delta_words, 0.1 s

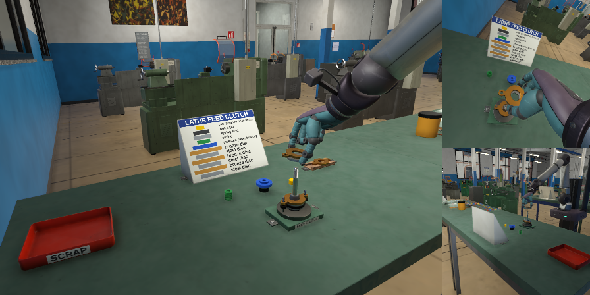R 172 232 611, -32 94 -5, -21 -2 98, 26, tips 15 18 124, 15 74 125, 6 45 63, -10 43 56, -22 42 51. Base. Camera 395, -1 32 95, 100 3 0

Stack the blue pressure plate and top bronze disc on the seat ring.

R right 2 up 15 away 24 tipaway 0 close 15t501517497i502484496m500500500r500500500l501499500 B500500500
